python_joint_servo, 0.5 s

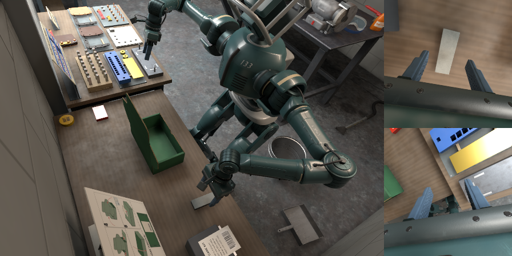R joints 107 87 -88 129 -85 89 -121, 367 -332 975, 28 8 -96, -25 -95 -16, 60. L joints 103 77 -112 118 -98 72 -142, 409 351 840, 17 -1 -99, -6 -100 0, 69. Torso joints 311. Base. Camera 727 595 1647, -39 -51 -77, -87 48 13
right.servo_j([1.871, 1.510, -1.544, 2.254, -1.486, 1.547, -2.107])
right.gripper.move(0.060)
left.servo_j([1.792, 1.352, -1.959, 2.054, -1.713, 1.261, -2.483])
left.gripper.move(0.069)
torso.move(0.311)
base.move(0.000, 0.000, 0.000)

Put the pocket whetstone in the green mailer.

right.servo_j([1.871, 1.513, -1.543, 2.253, -1.487, 1.548, -2.108])
left.servo_j([1.823, 1.342, -2.028, 2.043, -1.722, 1.221, -2.486])
left.gripper.move(0.065)
